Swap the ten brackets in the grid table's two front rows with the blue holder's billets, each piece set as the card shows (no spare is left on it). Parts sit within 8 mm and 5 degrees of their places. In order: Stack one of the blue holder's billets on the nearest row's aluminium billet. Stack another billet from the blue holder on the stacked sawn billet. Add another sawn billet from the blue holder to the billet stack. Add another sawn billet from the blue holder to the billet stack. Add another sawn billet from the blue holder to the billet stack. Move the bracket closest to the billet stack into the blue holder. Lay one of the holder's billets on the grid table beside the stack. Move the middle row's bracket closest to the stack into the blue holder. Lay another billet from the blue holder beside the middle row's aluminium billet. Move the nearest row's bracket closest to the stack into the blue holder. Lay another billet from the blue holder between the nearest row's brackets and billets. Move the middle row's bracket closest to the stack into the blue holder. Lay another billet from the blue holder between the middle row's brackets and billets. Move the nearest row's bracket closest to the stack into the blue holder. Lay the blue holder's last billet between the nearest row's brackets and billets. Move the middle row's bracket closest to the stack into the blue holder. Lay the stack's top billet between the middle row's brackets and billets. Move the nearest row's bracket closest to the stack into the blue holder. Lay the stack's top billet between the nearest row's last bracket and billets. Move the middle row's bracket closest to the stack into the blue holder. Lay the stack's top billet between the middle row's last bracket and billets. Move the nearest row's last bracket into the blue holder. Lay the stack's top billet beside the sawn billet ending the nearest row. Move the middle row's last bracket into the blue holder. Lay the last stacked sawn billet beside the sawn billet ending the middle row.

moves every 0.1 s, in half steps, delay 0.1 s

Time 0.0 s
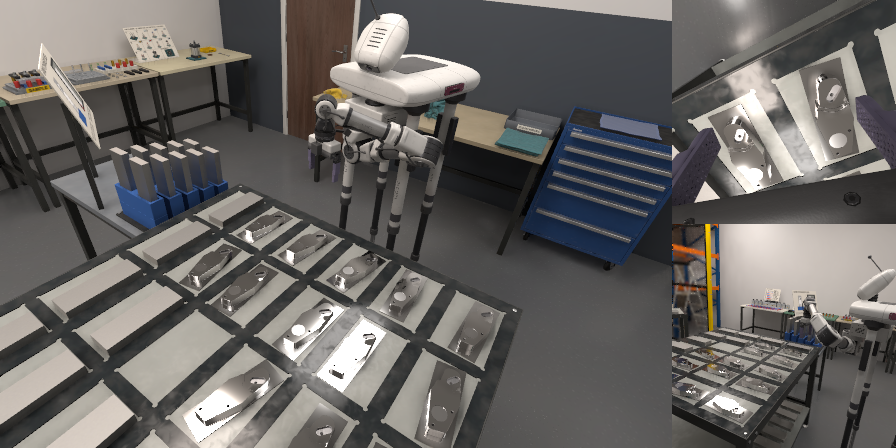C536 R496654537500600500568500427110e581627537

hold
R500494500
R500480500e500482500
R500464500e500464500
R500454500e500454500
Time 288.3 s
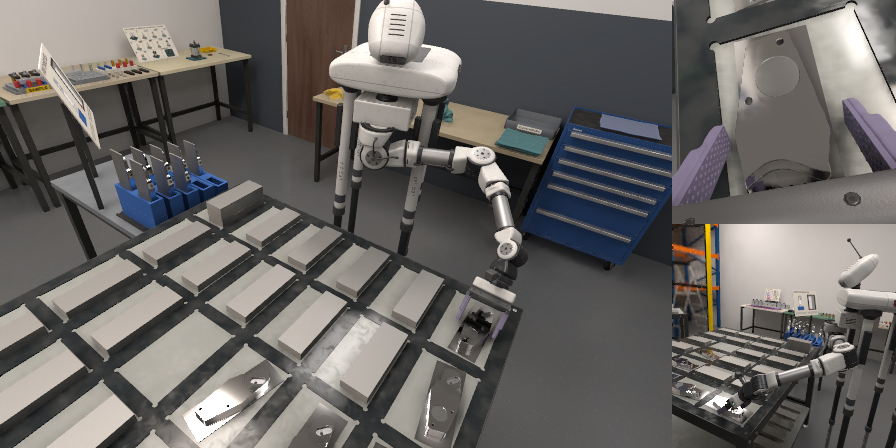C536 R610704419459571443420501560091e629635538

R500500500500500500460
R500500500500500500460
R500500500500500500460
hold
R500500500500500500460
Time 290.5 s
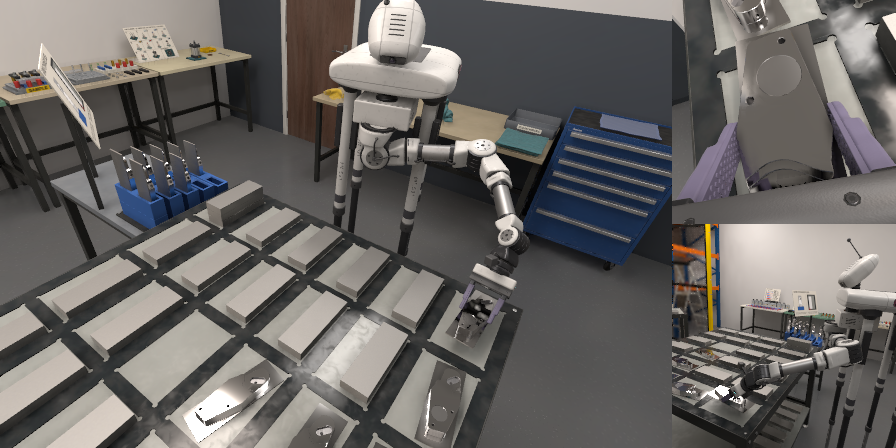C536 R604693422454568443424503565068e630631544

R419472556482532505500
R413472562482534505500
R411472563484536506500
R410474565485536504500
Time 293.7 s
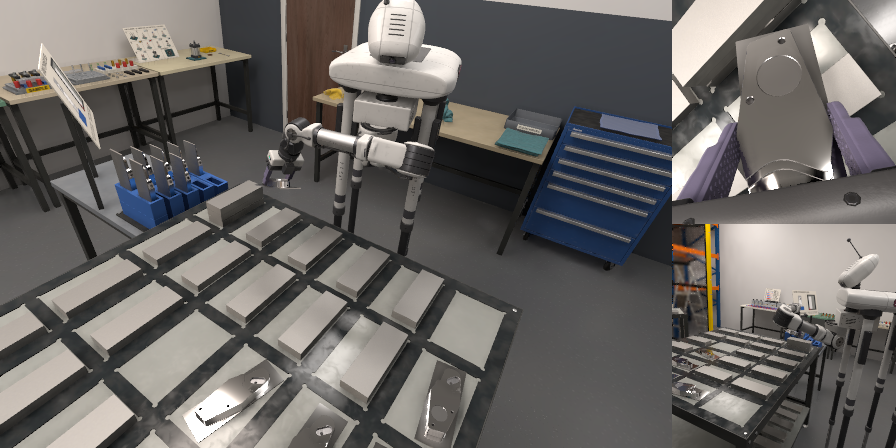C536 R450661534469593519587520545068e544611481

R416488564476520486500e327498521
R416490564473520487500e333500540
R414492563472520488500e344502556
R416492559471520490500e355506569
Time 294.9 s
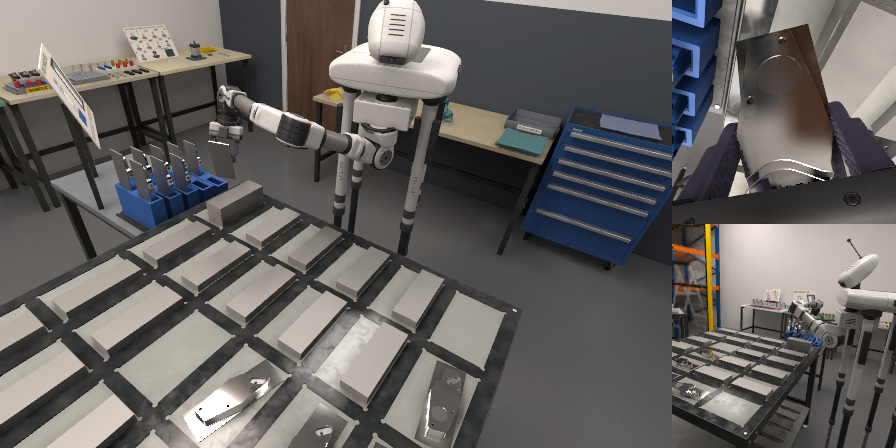C536 R397662571486592465599511490068e467610530

R433516542470526501500
R433516542472528503500
R433518542472530503500
R434518540473530504500
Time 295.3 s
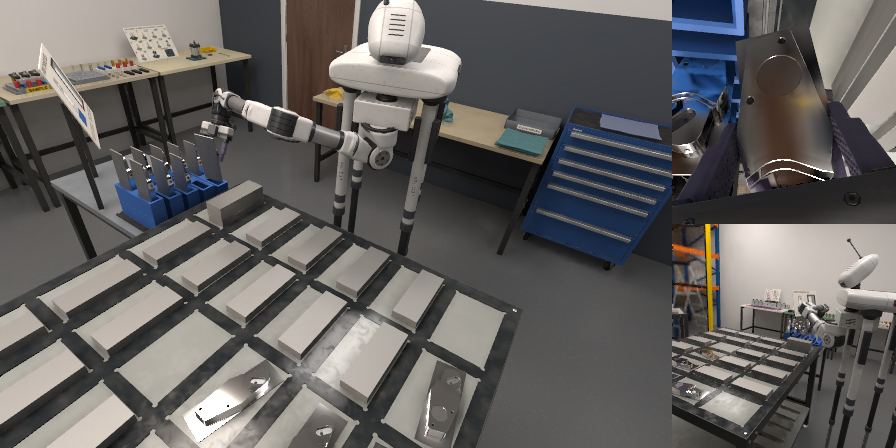C536 R383666580477583449595507469068e459614550

R437518540475528505500
R445516535478526504500
R454512529482522505500
R467506516488516504500
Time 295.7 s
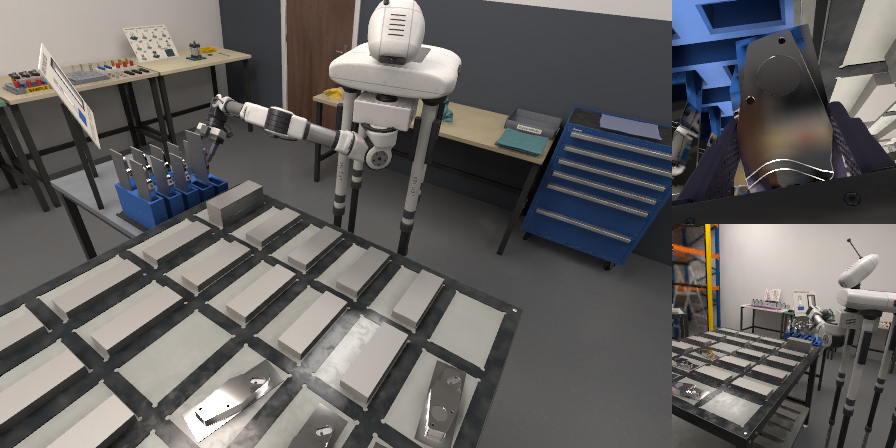C536 R370670589465573441587502451068e456620564

R480502508492510502500
R490498500
hold
hold
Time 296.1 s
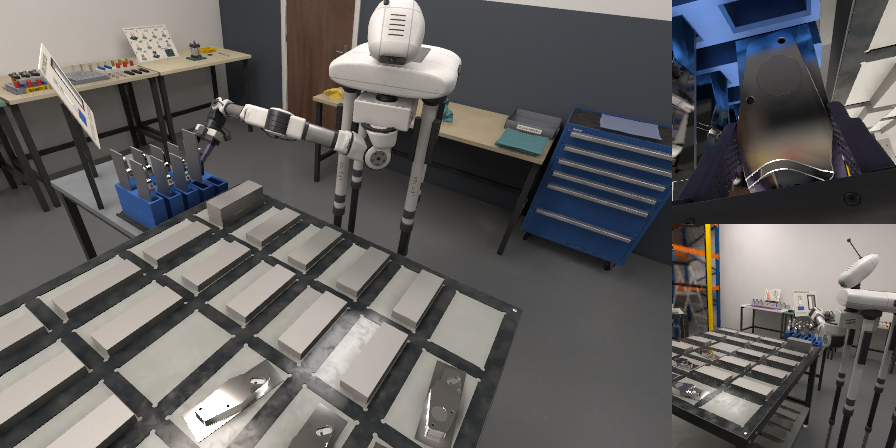C536 R366672591461570440584501446068e456621566

hold
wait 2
R502500504499502502500
R506506506
R505512503
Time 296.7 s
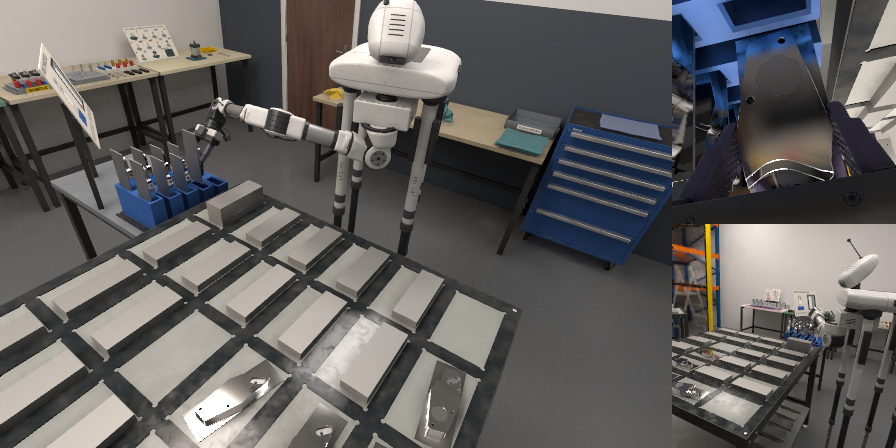C536 R366672591460570441583501445068e455621566

R502516501
R500520500
R500522500500500500500
R498520496
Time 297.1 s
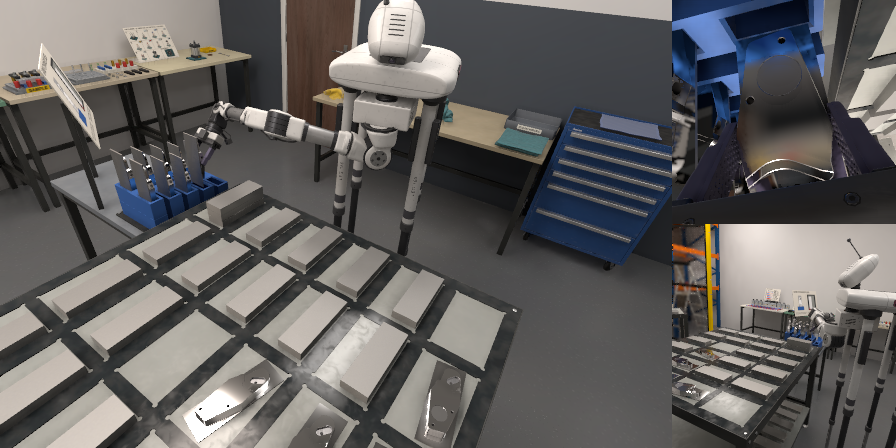C536 R366677591460570441583501445068e455623566

R497520493
R498528496
R501538498
R502544501
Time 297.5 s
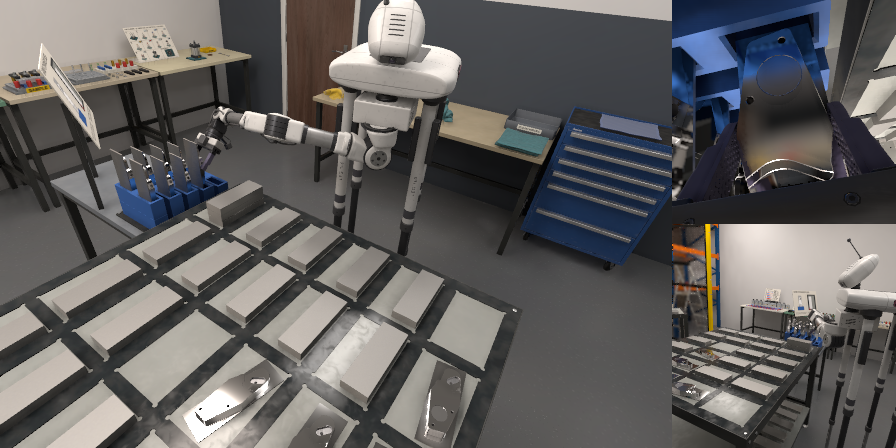C536 R366683591460570441583501445068e454627565

R502544504
R502538504
R503526502
R503512502
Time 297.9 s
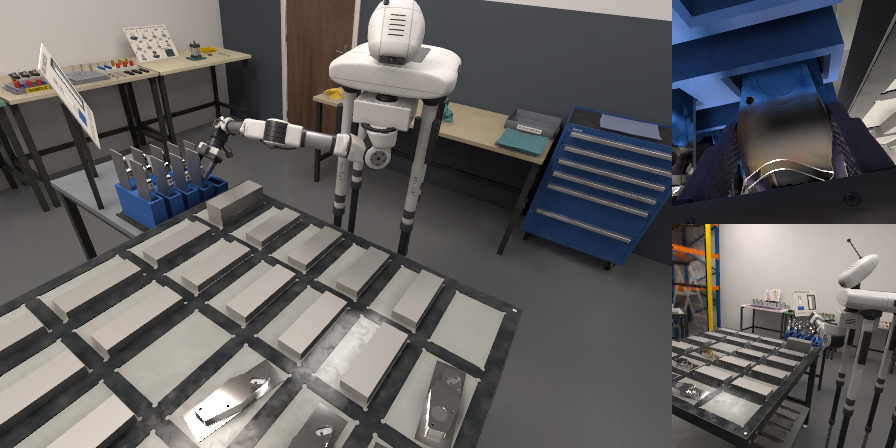C536 R366693591460570441583501445068e453631566

hold
hold
R500500500501500498514
hold
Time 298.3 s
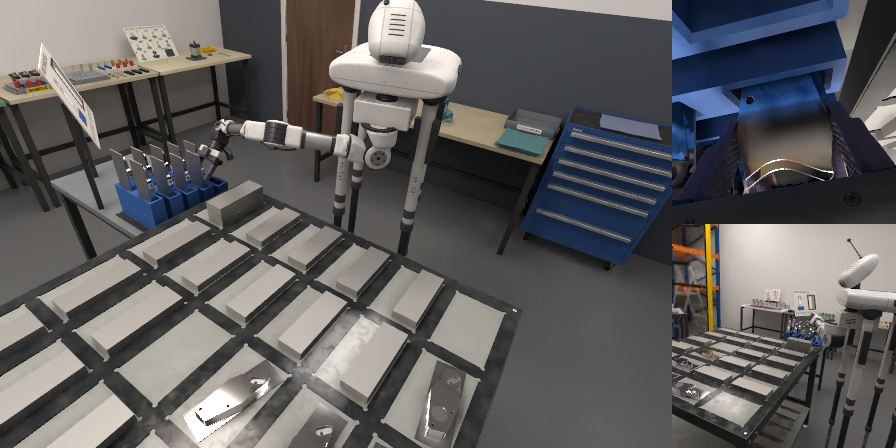C536 R366693591460570440583501445068e453632566

hold
hold
hold
hold
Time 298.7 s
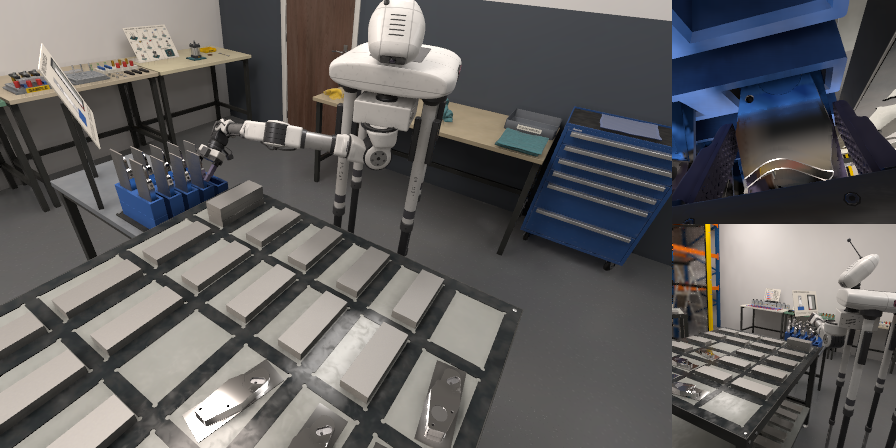C536 R366693591460570441583500445082e453632566

R502500501
R503494507
R508486513
R518472524
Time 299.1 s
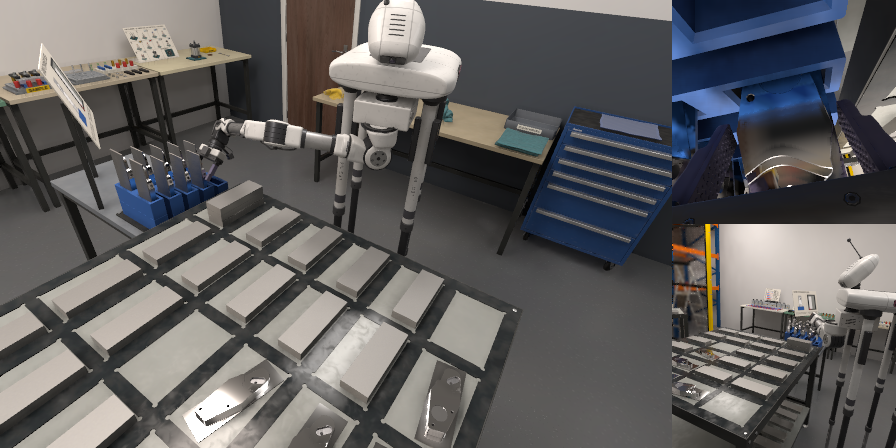C536 R367692592460570441583500445082e454631567

R525462531
R531466528508500496500
R536476515514500490514
R543484500523500484500
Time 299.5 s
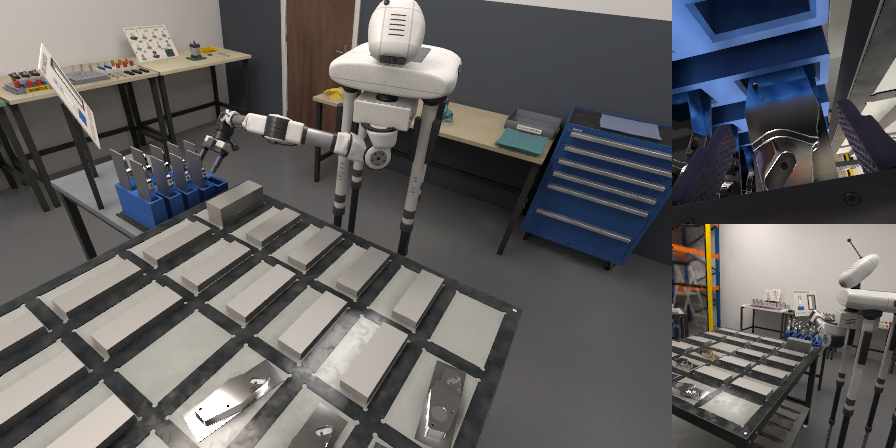C536 R373685598463574445583501445082e454625565

R547486491528500480500
R548488482529500479500
R547490476529500479500
R543492471532500478500
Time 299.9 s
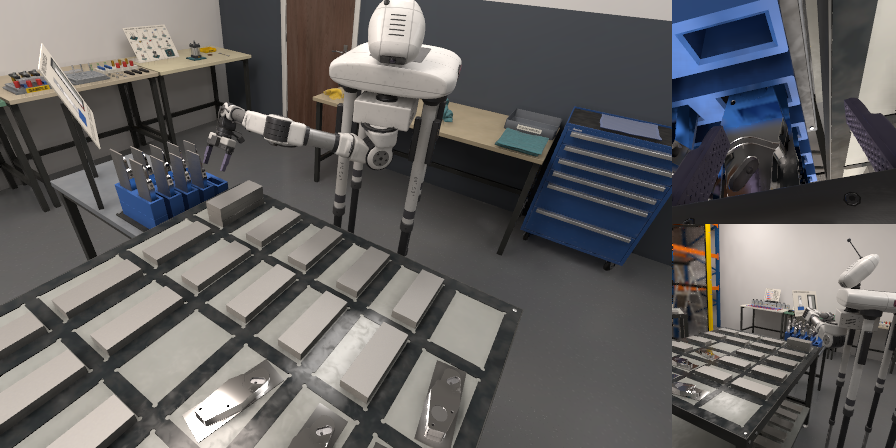C536 R384683595474589462583500444096e457622549

R541492467532498478500
R541492465530498477500
R539492464530500477500
R536494461532500478500
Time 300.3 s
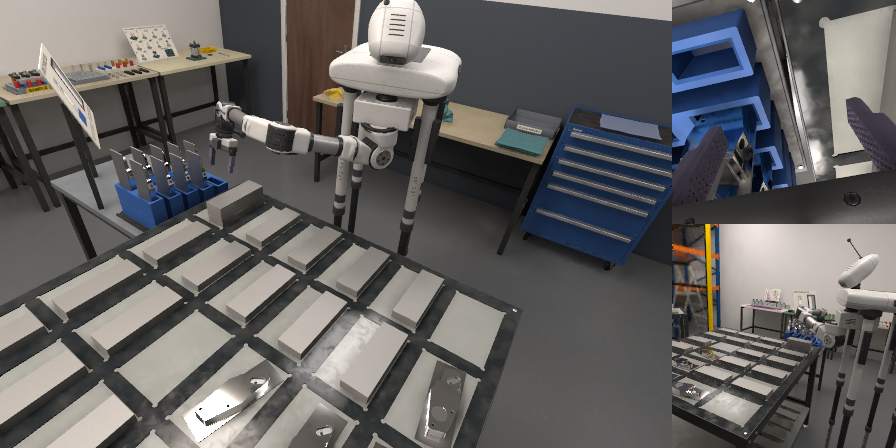C536 R393681588489598484583500444096e462623533

R534492457531500480500
R532490456531500480500
R530490455532500478500
R529490454530500477500
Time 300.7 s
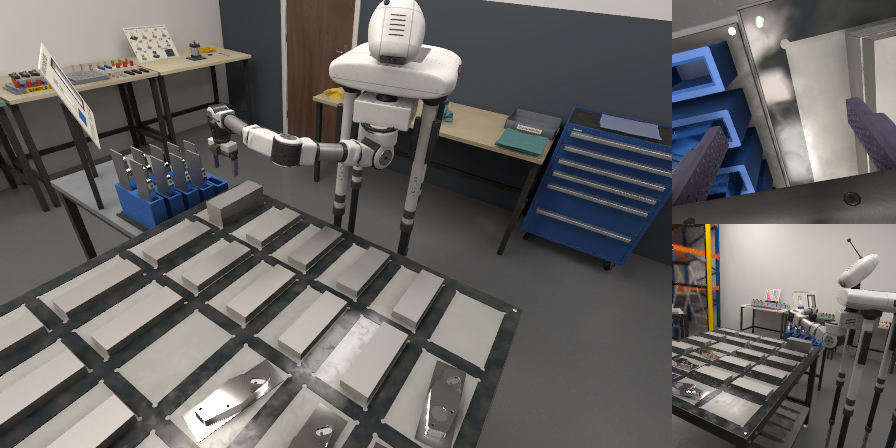C536 R400679579504600508583501444096e468628519

R527490453529500479500
R527490453531500480500
R527488453531500480500
R525488452529500479500
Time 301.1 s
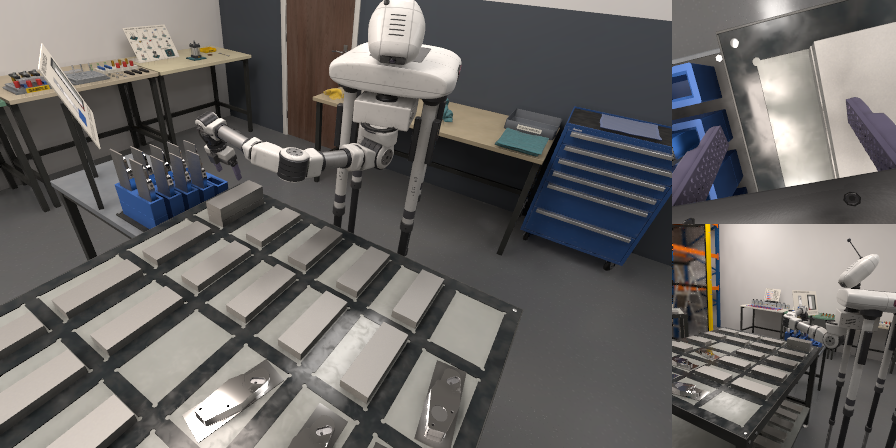C536 R406677568519594530583501445096e474635509

R525488452529500479500
R525486452529500479500
R524486454529500479500
R521488461525500481500e513520485
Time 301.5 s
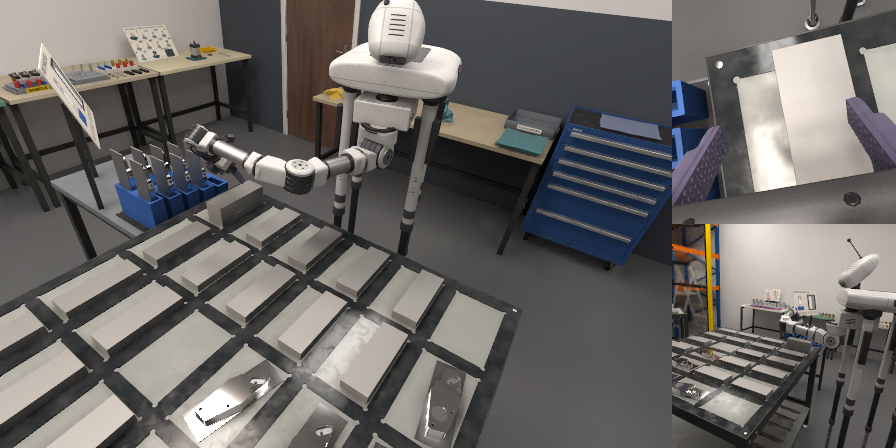C536 R412674558532581550583501445096e478642504

R517492468520500485500
R513494477514502490500e508498491
R507496486509502494500
hold
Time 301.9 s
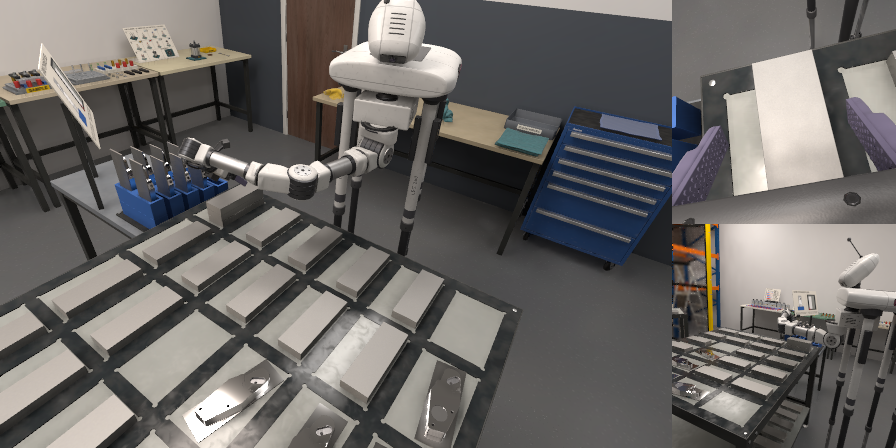C536 R415672553538571558583501444096e480643502

hold
hold
R503518499
R504540498
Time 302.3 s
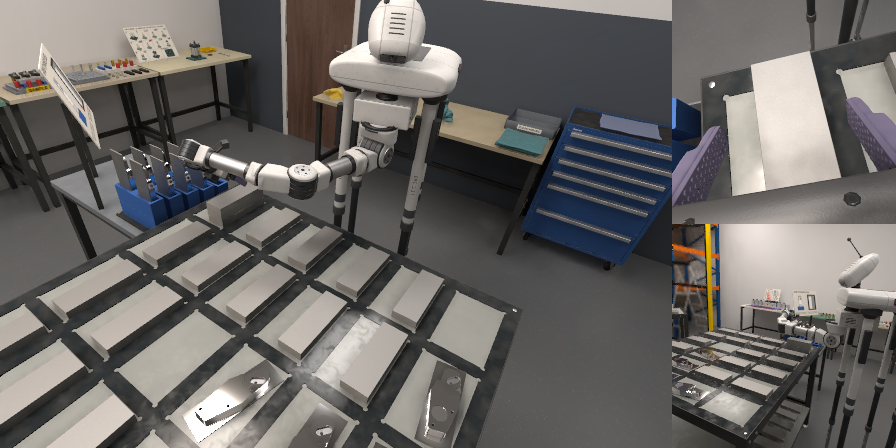C536 R415674553539571558583501444096e480643502

R501560498
R498568499
R500562500
R500546500
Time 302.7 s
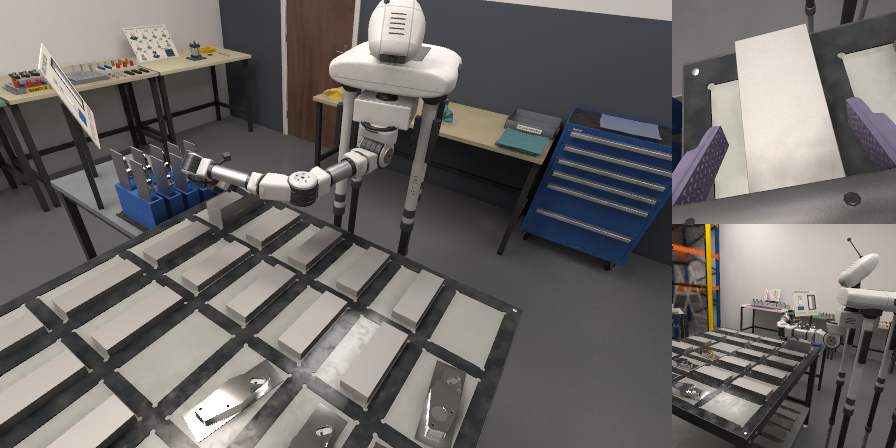C536 R415687552539571558583500444096e480650502

R500524500
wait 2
R500500500500500500460
R500500500500500500460
R500500500500500500460
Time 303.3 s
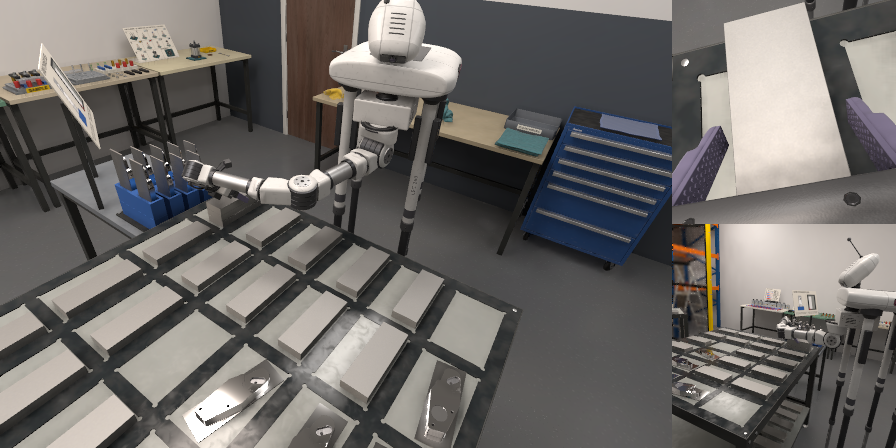C536 R415690552539571559583501444096e480652502

hold
R500500500500500500460
R500500500500500500490
R500498500500500500490
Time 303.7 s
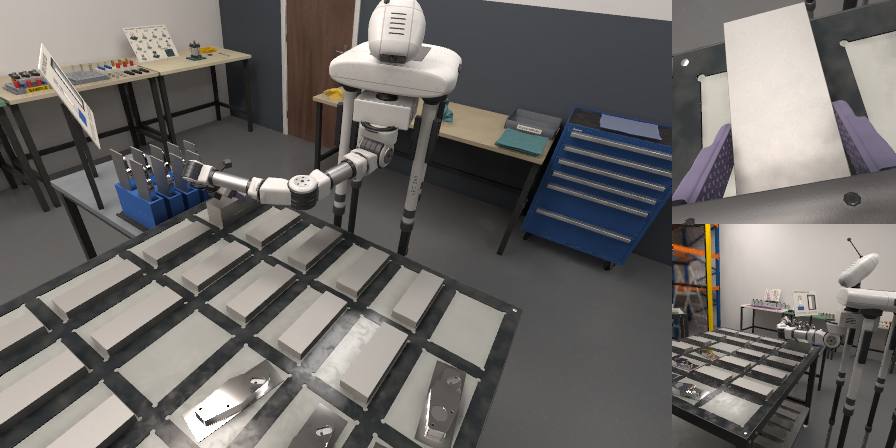C536 R415690552539571558583500444075e480652502

R500484500500498500490
R500468500
R500446500
R500436500
R500454500
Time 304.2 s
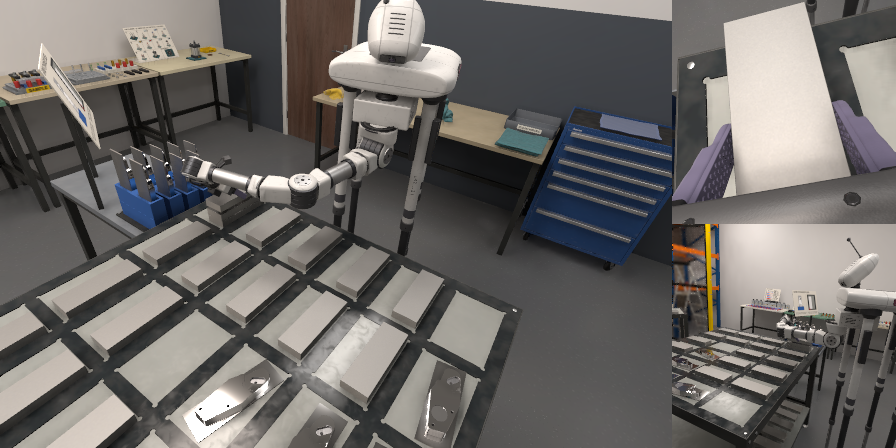C536 R415684552538572559584500445075e481648501

hold
hold
hold
hold
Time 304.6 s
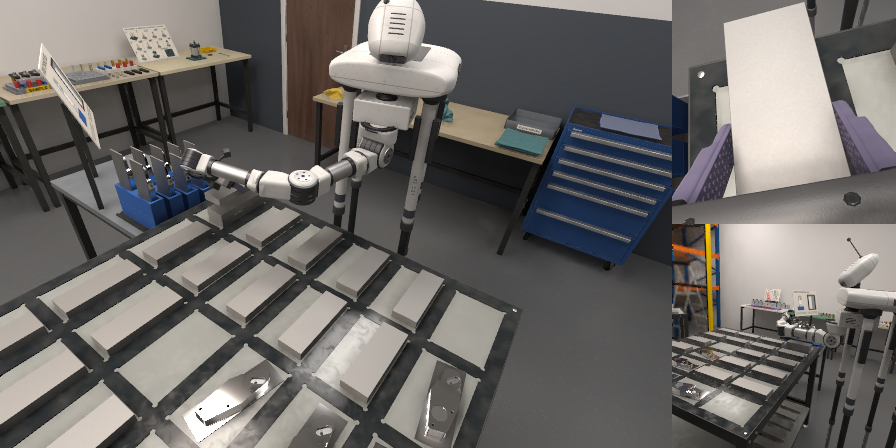C536 R415681552538571559584500445075e480647501

hold
hold
R500492500
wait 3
R509494494501498498500
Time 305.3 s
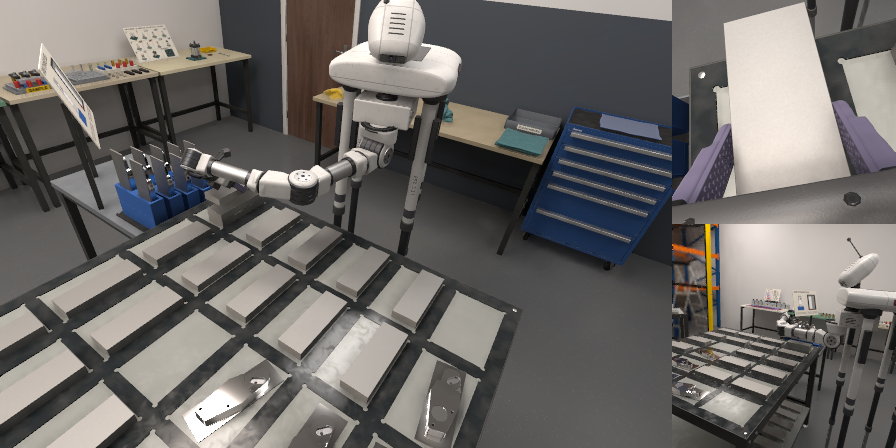C536 R415680553538571559584500445075e480647501

R518494488501492498500
R533494479502484501500e552502455
R548494468502478501500e576504441
R563494456501472498500e601508433
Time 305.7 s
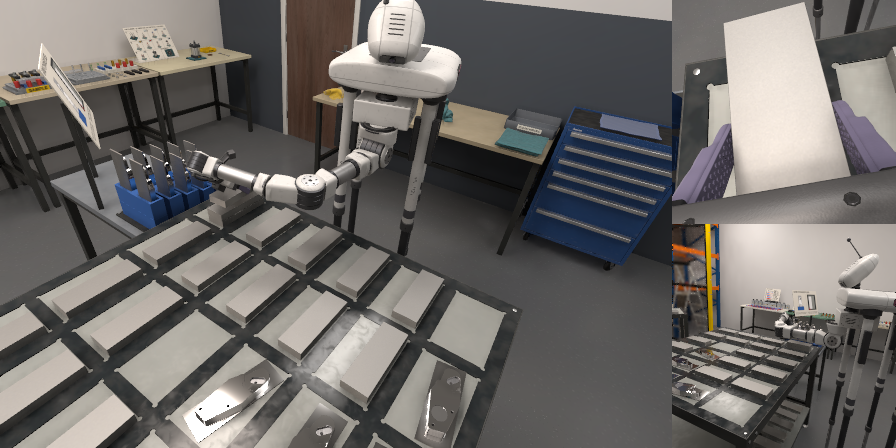C536 R422681549531572563589501455075e491648493

R572496450501466498500e614514435
R577496446501464498500e631512439
R580496446501462498500e633508450
R581496444501462498500e637510462
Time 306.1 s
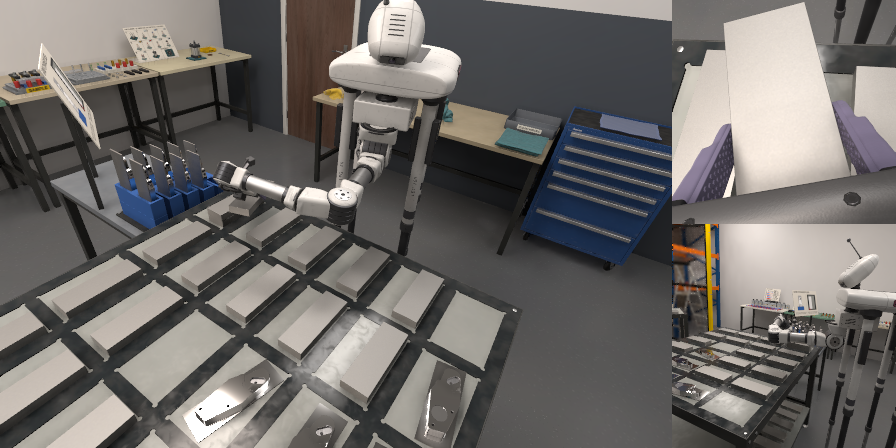C536 R438682538513572569598500481075e517651480

R580496446502464501500e640512474
R579498444502464501500e640510486
R580496443501462498500e639508497
R580496443501462498500e639508509
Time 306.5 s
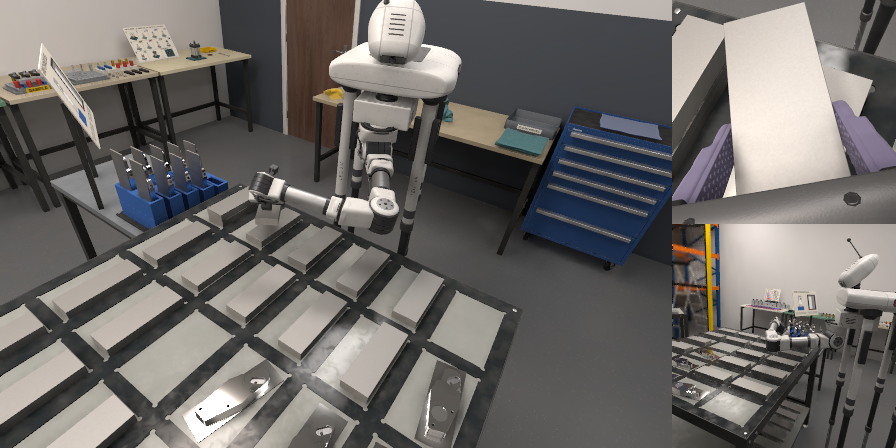C536 R455682526493572570600501509075e548653476

R579496444503462499500e634506520
R579498444503464499500e631506531
R580498443500464500500
R580496443500462500500
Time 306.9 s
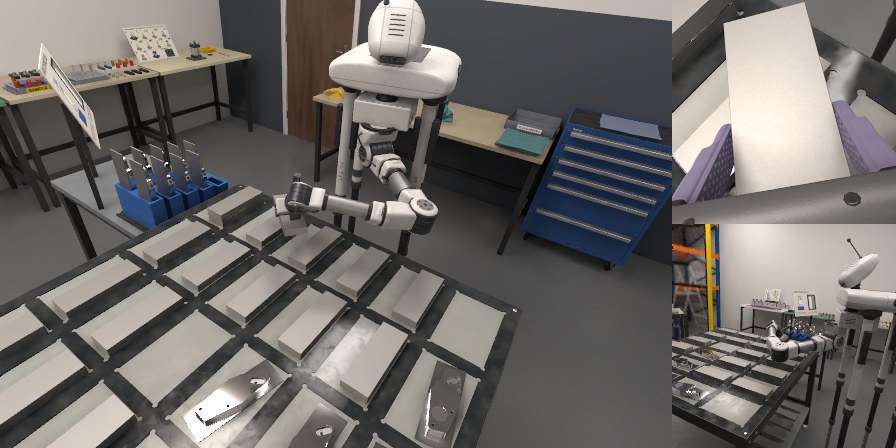C536 R473683514474571565593500537075e577655483

R580496443500462500500
R578498442502464501500
R579498440502464501500
R581498441500462500500
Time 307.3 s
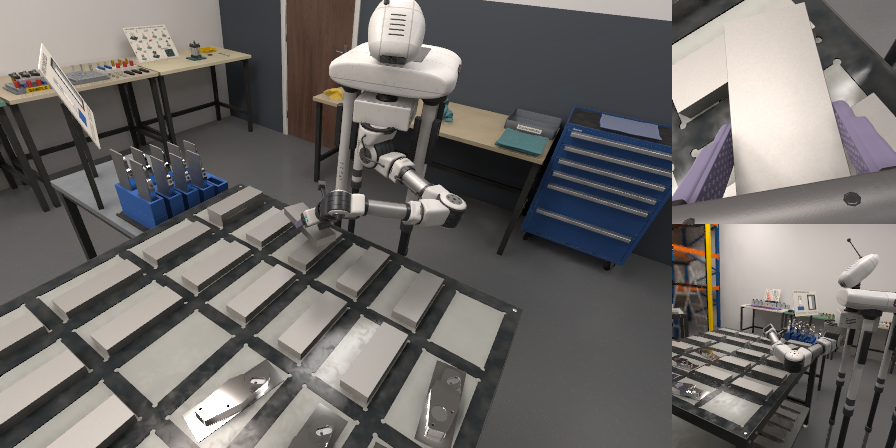C536 R490684502456571555579500562075e600657497

R581496441500462500500e578500577
R581496441502464501500e571496577
R579498440502464501500
R581498441500462500500
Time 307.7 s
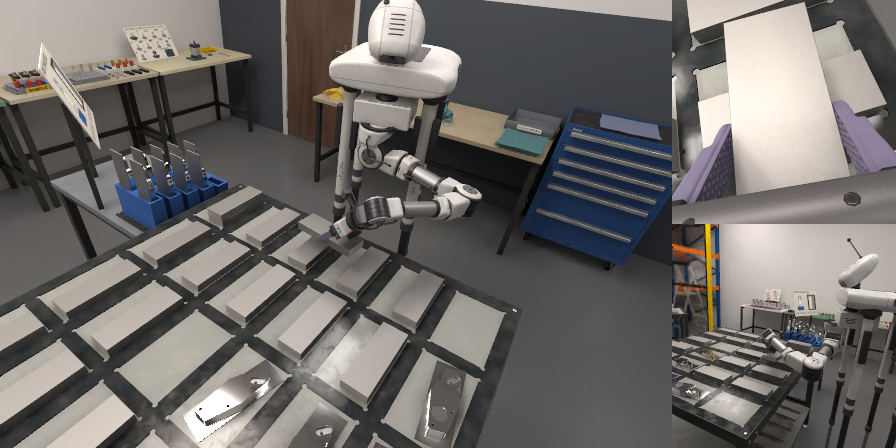C536 R508685489442571541558500582075e616657514

R582498439500462500500
R582498439500462500500
R582498439500462500500
R584498441502462501500
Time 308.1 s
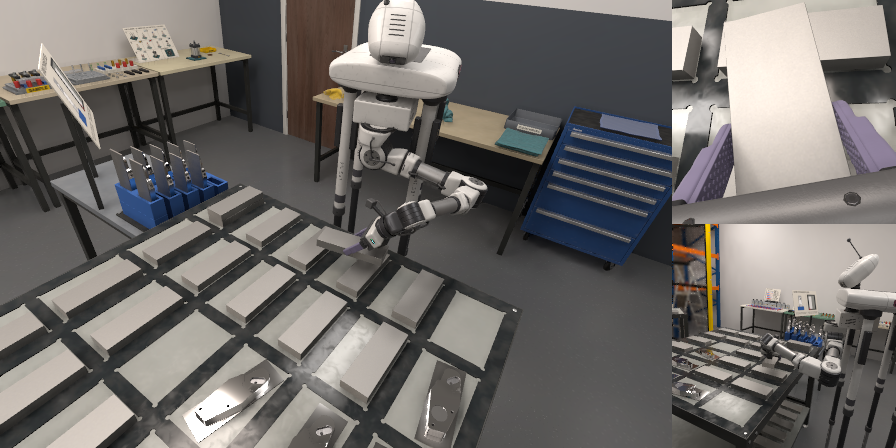C536 R526686476434571522532500595075e625658529

R584498441502462501500
R585498439500462500500
R585498439500464500500
R585500439500464500500
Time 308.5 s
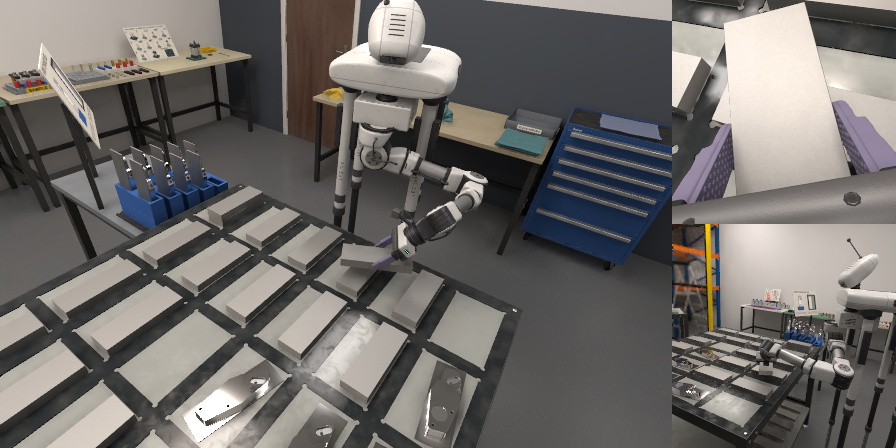C536 R545687463430571503504500600075e628658540

R585500439499462502500e511496537
R586500440499462502500e509496530
R588500441500462500500e506498523
R586502440500462500500e505496518
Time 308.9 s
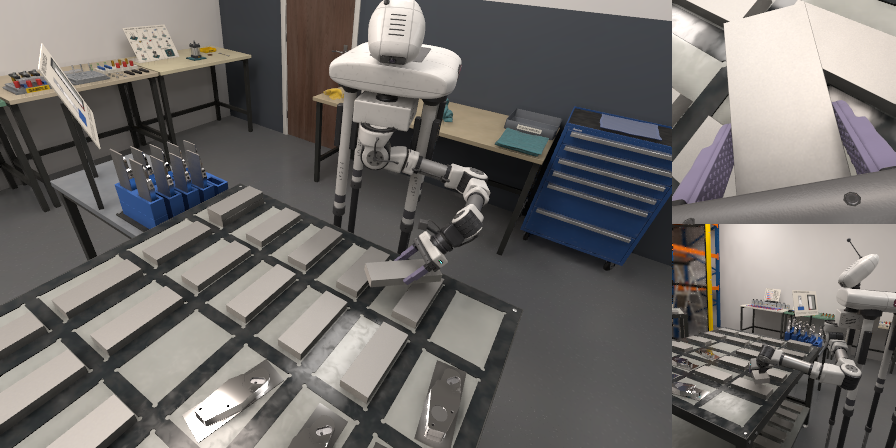C536 R564688450432572483475500597075e630657546

R586502440499462502500e504494512
R585504442500462500500e503496509
R588506441500462500500e502494504
R588508441499462502500e500498500
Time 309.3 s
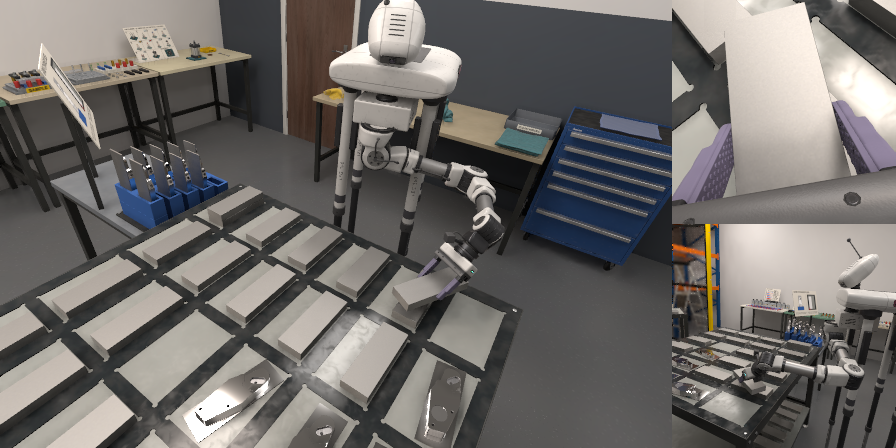C536 R583691437440572464448500586075e631657547

R588510441497462501500e499498494
R587512443498464499500e498496492
R586512444500464500500e497496486
R575510449499468502500e497496483
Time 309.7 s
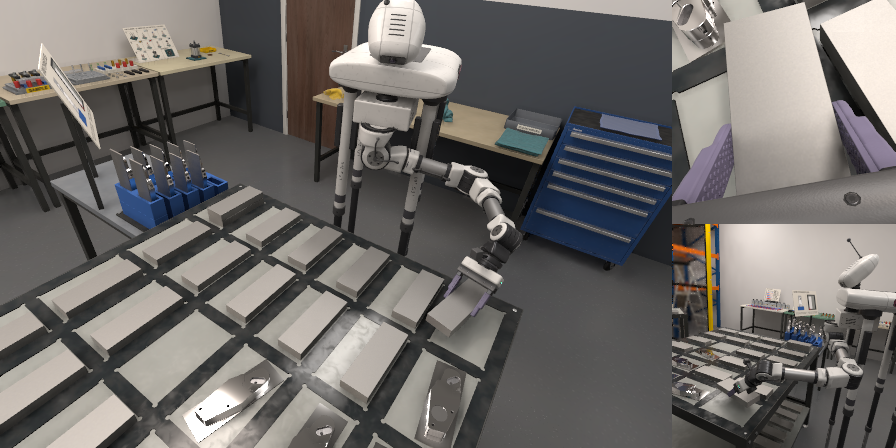C536 R602695425453572449426500568075e630656545

R560508461497474501500
R541502475498482499500
R524496485498490499500
R508492491498496499500
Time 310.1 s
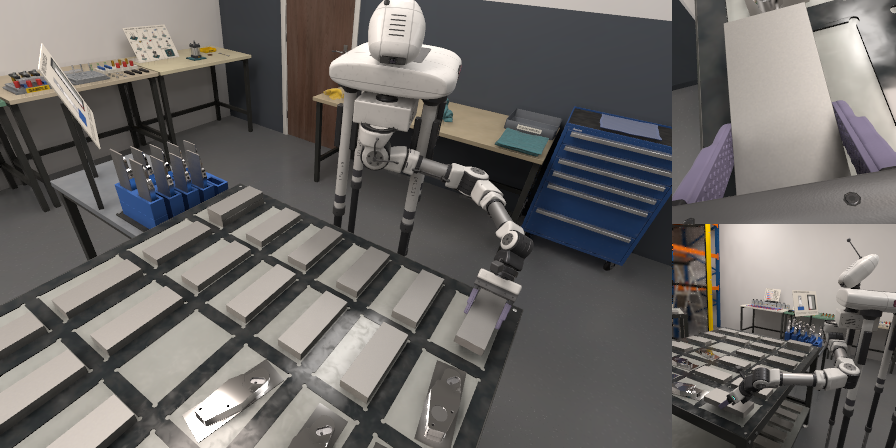C536 R612697419461572442417501556075e630656543

hold
R499492502499500502500
hold
R501494503
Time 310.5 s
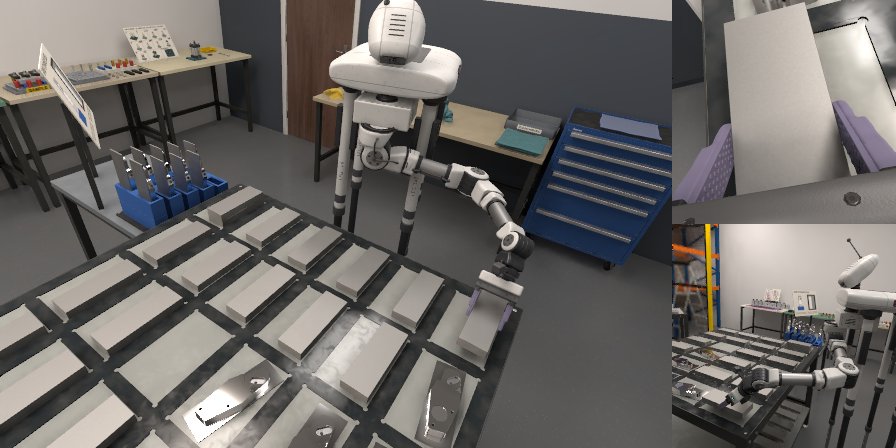C536 R613697418461572442417501556075e629656542

R501506503496500502500
R501518503
R501524503
R501520503
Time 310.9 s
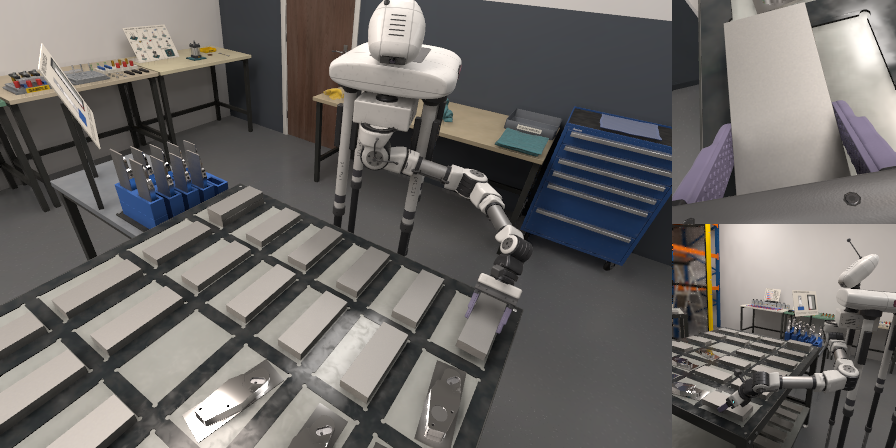C536 R613702418461571441417501556075e629659543

R501512503
R502502504
R505496503
R508500503497500501513
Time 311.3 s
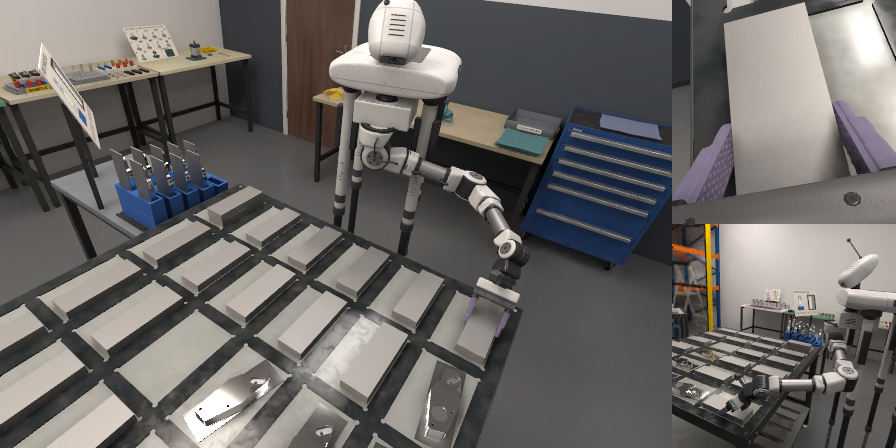C536 R613704419461571441417501556075e629660543

R506500502
hold
R502502501500500500500
R499504502
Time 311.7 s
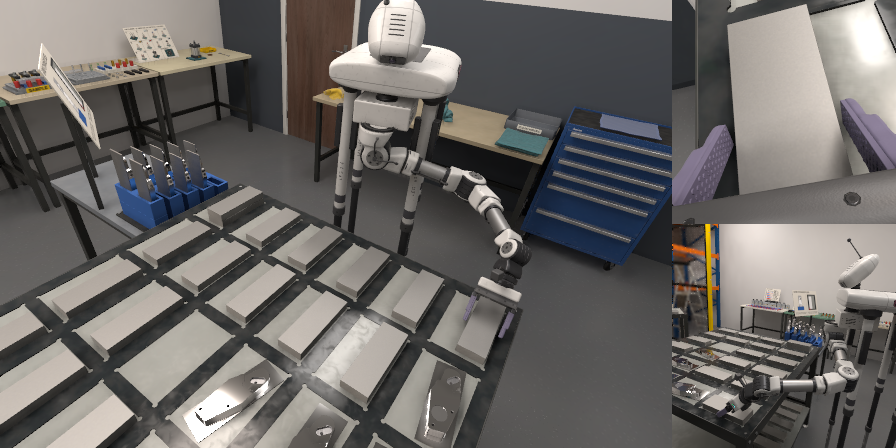C536 R614704419461570440417501556088e629661543

hold
hold
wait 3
R498502499
hold
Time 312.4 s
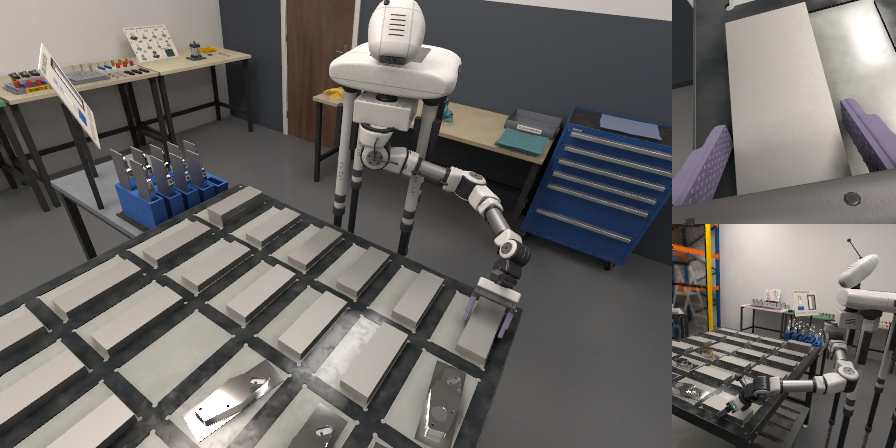C536 R614705419461570440417501556088e629661543

hold
hold
R500488500
R500476500
R499464497
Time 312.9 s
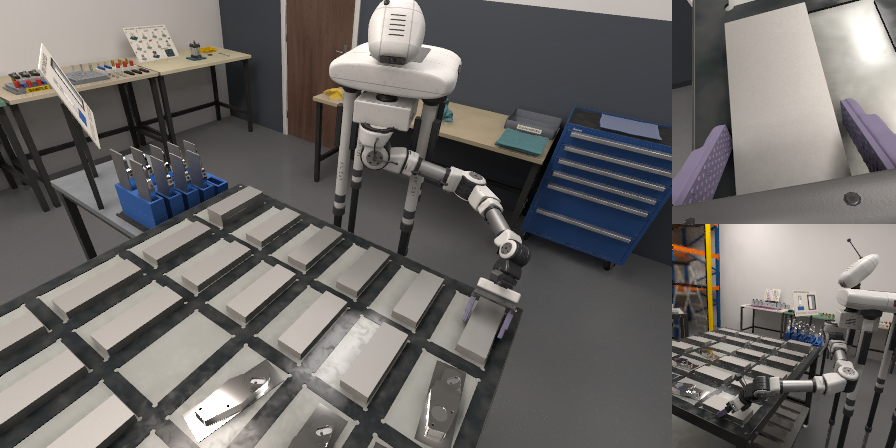C536 R614703419461570440417501556088e629660543

R494456491
R479460471500498500500
R463470451500496500503
R449478429500494500500
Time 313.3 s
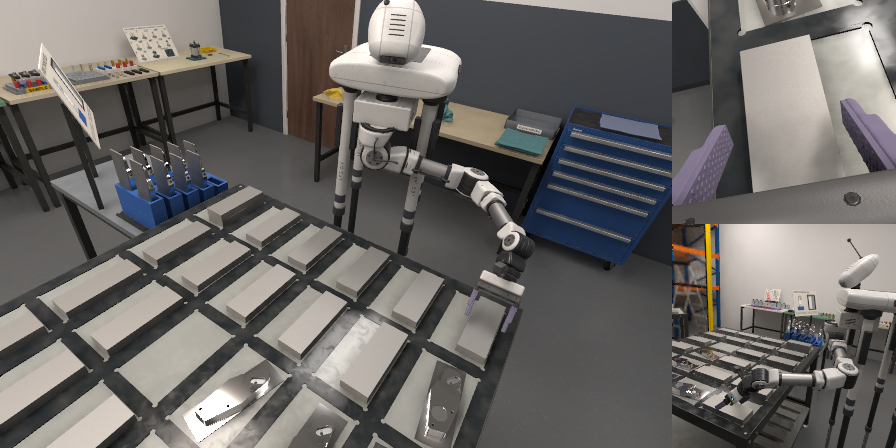C536 R611695414462570440416501555088e628655538

R441480416500494500500
R433484414500494500500
R433486414500492500500
R434488412500492500500
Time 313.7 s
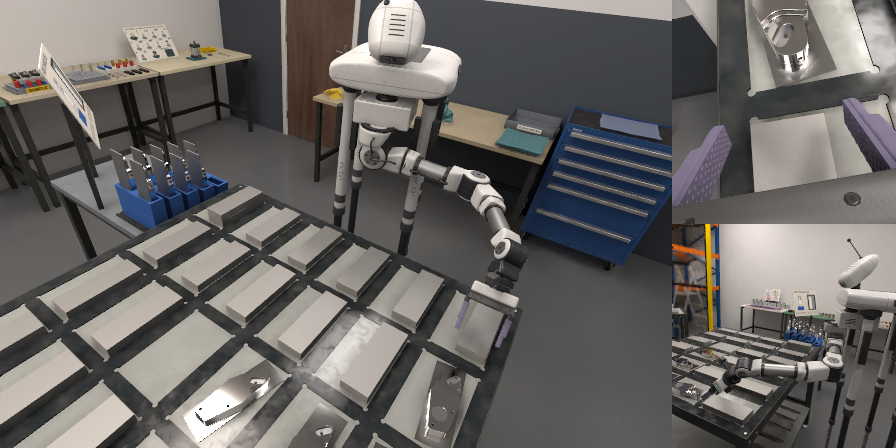C536 R598691396464570439414501551091e621650520

R434486412500492500500
R432488411500492500500
R434490415498492499500
R442490425499494497500
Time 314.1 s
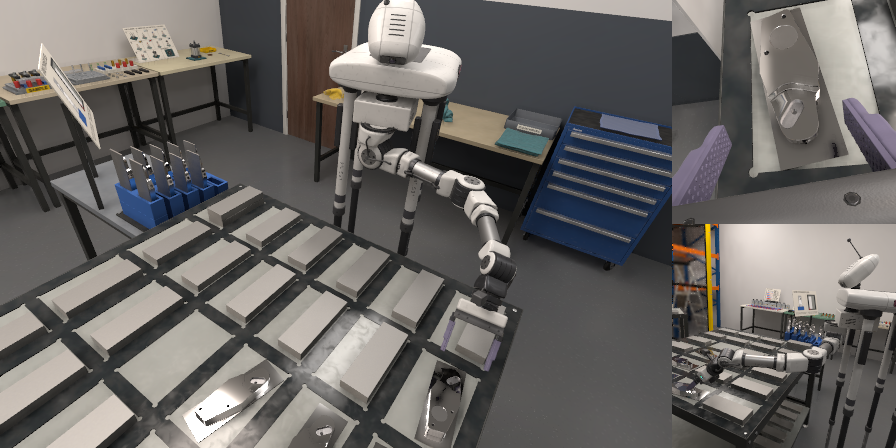C536 R583688377467570437411500546091e607647502

R455492438
R469494457500496500500
R482498473
R493498488
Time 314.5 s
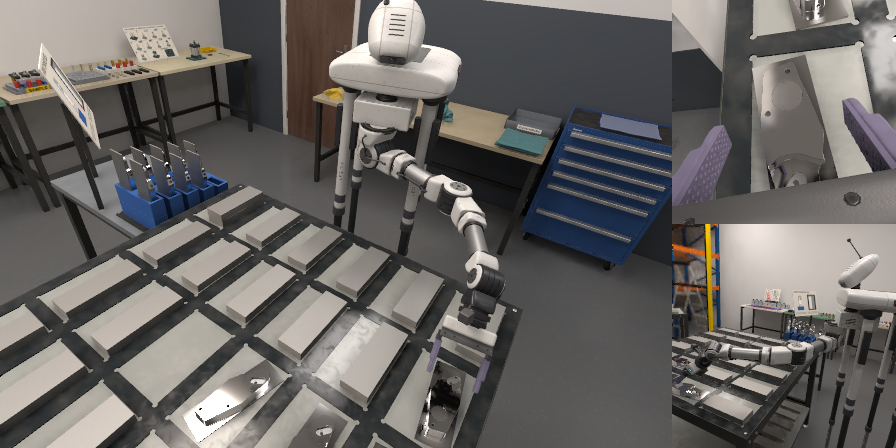C536 R574686365470571436410501544091e595646492

R498500496
hold
hold
R500518500498498499500
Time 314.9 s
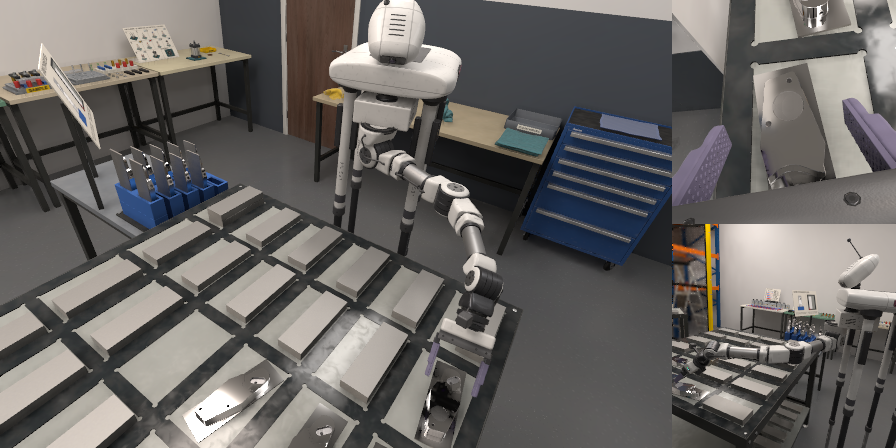C536 R574686364470571436410501544091e595646492

R500538500499498497500
R500558500499498497500
R500568500
R500562500
